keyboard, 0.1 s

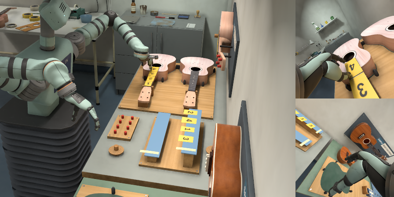R -203 648 983, 0 100 0, 90 0 -45, 81, tips 13 -10 103, 18 89 104, 3 90 105. L 34 844 1886, 24 96 15, -5 17 -98, 14, tips 13 -34 104, 18 -85 105, 5 -37 59. Base. Camera 934, 1 49 87, 100 -2 0

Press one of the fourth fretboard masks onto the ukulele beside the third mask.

L> d2 r14 s6 z2
